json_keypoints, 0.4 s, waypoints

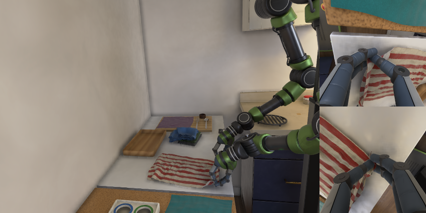R 320 -178 34, 33 -5 -94, -85 -45 -28, 0, tips 0 -6 145, 12 4 147, -12 5 147. L 337 51 35, 34 -5 -94, 94 3 34, 0, tips 0 2 145, 12 0 145, -12 -8 147. Base. Camera 355 928 644, 22 -94 -27, -97 -21 -9
{"right": {"points": [279.6, -172.0, 147.4, 328.2, -173.1, 37.2, 311.2, -182.0, 31.6], "thumb": [0.0, -5.7, 145.1], "index": [11.5, 3.8, 147.0], "middle": [-11.5, 4.6, 147.0]}, "left": {"points": [296.9, 57.1, 147.7, 346.8, 51.8, 38.3, 328.0, 51.2, 31.5], "thumb": [0.0, 2.0, 144.7], "index": [11.5, 0.3, 144.7], "middle": [-11.5, -7.9, 147.0]}, "base": [0.0, 0.0, 0.000]}

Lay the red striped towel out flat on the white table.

{"right": {"points": [278.2, -169.0, 144.7, 326.5, -171.0, 34.4, 309.3, -179.7, 28.9], "thumb": [0.0, 24.2, 125.2], "index": [11.5, -21.6, 131.4], "middle": [-11.5, -21.6, 131.5]}, "left": {"points": [297.9, 61.2, 143.0, 346.4, 55.1, 33.0, 327.5, 55.1, 26.5], "thumb": [0.0, -26.7, 124.3], "index": [11.5, 19.5, 133.4], "middle": [-11.5, 18.8, 132.4]}, "base": [-0.1, 0.0, 0.000]}
